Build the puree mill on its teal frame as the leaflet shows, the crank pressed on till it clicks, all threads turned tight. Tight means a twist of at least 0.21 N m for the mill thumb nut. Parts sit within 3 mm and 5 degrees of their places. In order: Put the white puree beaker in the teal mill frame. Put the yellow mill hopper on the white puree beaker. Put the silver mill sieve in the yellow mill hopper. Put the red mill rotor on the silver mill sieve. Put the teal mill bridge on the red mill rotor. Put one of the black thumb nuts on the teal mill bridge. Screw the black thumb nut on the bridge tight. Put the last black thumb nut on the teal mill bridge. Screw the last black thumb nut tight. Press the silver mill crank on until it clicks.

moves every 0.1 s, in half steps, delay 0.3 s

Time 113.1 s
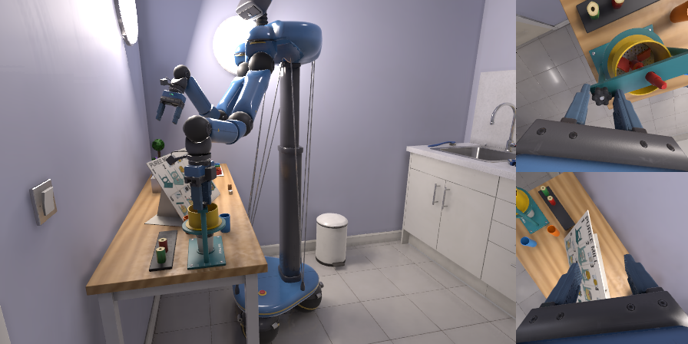C515 R394528583473587459405481524070e442532656 L453582463500600500516500599040e478528539

L500500500500460500500
hold
hold
L502498501500502500477
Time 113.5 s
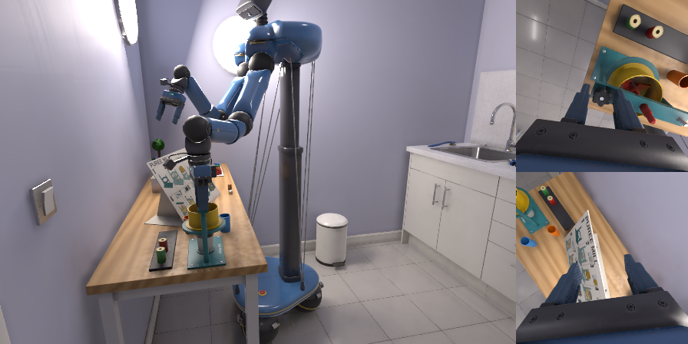C515 R394528583473587459405482524070e442532656 L453582463500600500459500591040e478528539

hold
hold
hold
hold
hold
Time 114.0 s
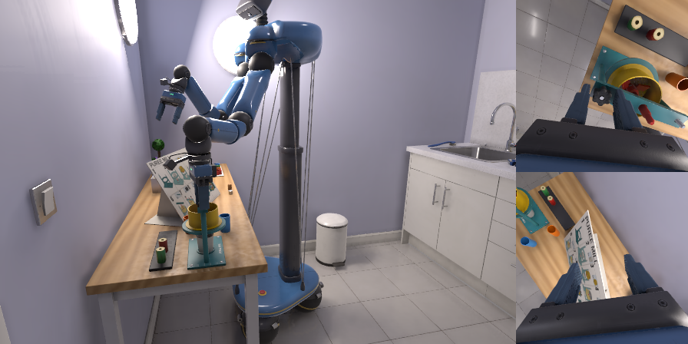C515 R394528583473587459405481524070e442532656 L453582463500600500460500592028e478529539

L500500500500524500500
L500500500500566500500
L500500500500594500500
L500500500500604500500
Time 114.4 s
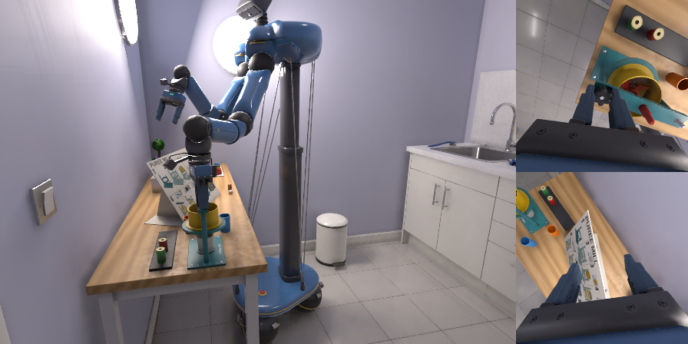C515 R394528583473587459405482524070e442532656 L453582463500600500467500594027e478529539

L500500500500606500500
L500500500500606500500
L500500500500606500500
L500500500500606500500
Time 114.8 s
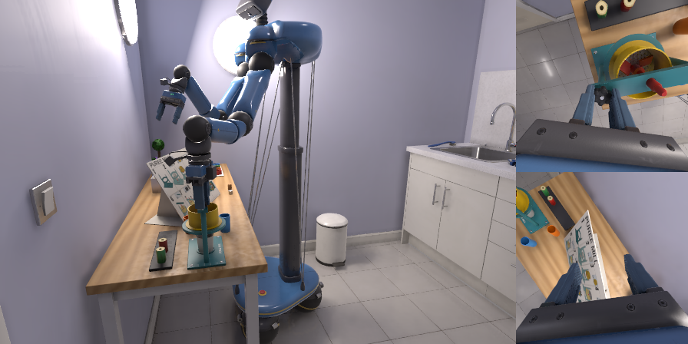C515 R394528583473587459405481524070e442532656 L453582463500600500541500591027e478528539

L500500500500604500500
L500500500500604500500
L500500500500606500500
L500500500500606500500
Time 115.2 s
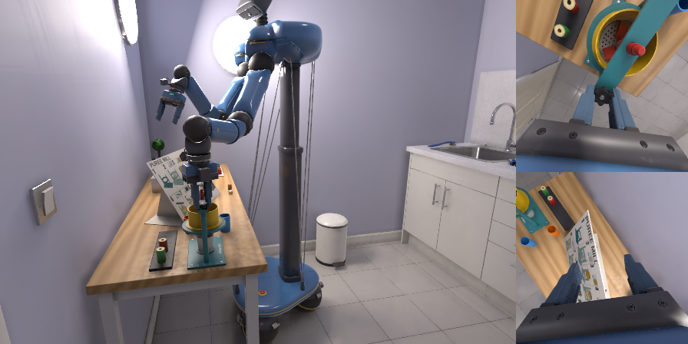C515 R394528583473587459405482524070e442532656 L453582463500600500597500524027e478528539

L500500500500604500500
L500500500500606500500
L500500500500606500500
L500500500500604500500
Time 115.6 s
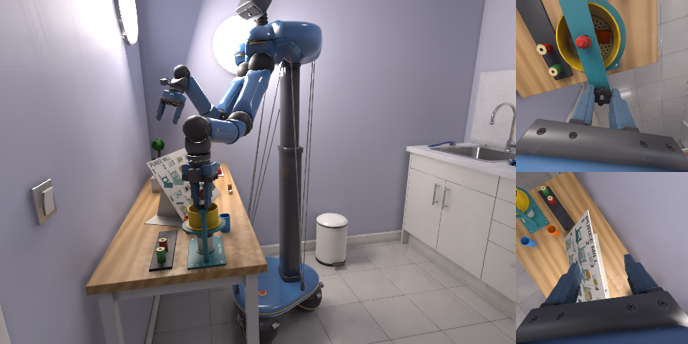C515 R394528583473587459405482524070e442532656 L453582463500600500590500456027e478528539

L500500500500604500500
L500500500500606500500
L500500500500606500500
L500500500500606500500
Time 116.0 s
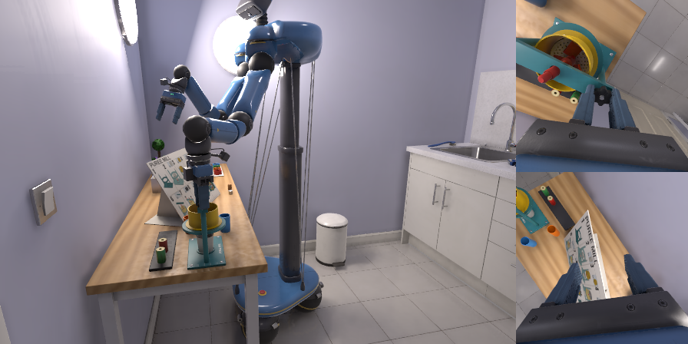C515 R394528583473587459405482524070e442532656 L453582463500600500530500405027e478529539

L500500500500606500500
L500500500500604500500
L500500500500604500500
L500500500500606500500
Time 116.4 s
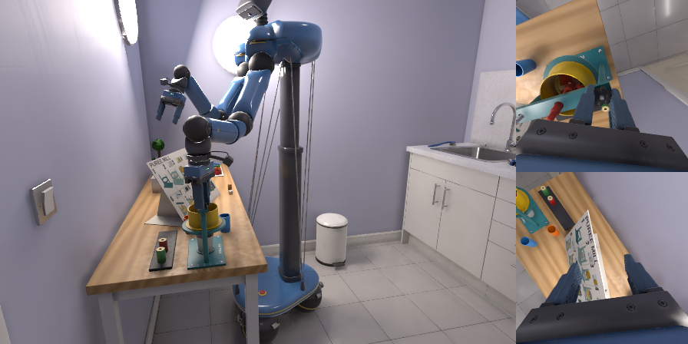C515 R394528583473587459405481524070e442532656 L453582463500600500452500412027e478529539

L500500500500606500500
L500500500500606500500
L500500500500582500500
L500500500500538500500
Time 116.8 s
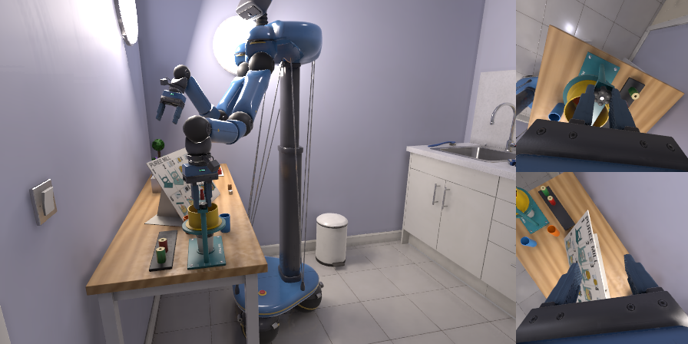C515 R394528583473587459405481524070e442532656 L453582463500600500401500484027e478529539

hold
hold
L500500500500500500513
hold
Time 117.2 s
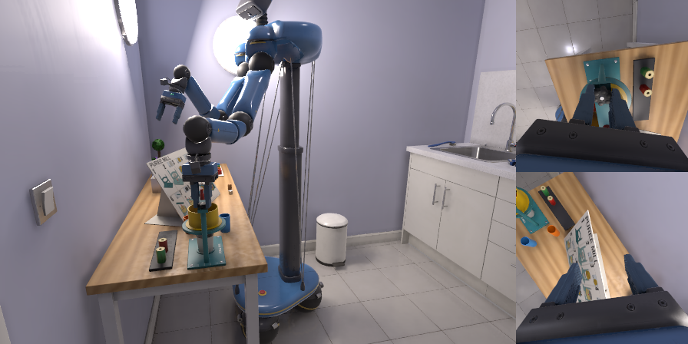C515 R394528583473587459405481524070e442532656 L453582463500600500401500511027e478529539

hold
hold
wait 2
L500498500500492500500
L500498500500458500500
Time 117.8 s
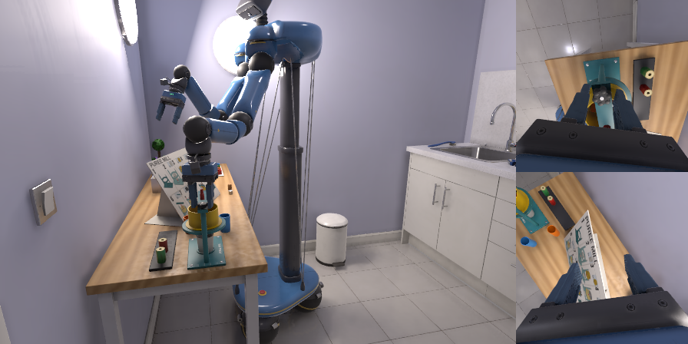C515 R394528583473587459405482524070e442532656 L453583463500600500401500511040e478529539

L499498502500420500500
L501500503500404500500
L502500501500402500500
L500500500500400500500
